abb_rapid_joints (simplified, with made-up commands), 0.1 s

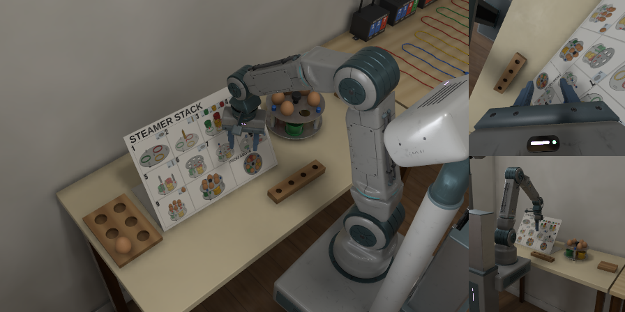R joints -8 10 -6 117 1 52 55, 466 16 188, 1 -1 -100, 80 60 0, 54. Torso joints 536. Base. Camera -162 700 1187, 46 -48 -75, -72 -70 0
MoveAbsJ [-7.7,10.1,-5.8,117.2,0.7,52.3,55.0], v10, fine, tool0;
g_MoveTo 53.9;
Set_torso [536.0];
Set_base [0.0,0.0,0.0];

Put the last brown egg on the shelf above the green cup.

MoveAbsJ [-13.0,12.2,-3.0,115.5,0.5,52.0,63.2], v400, fine, tool0;
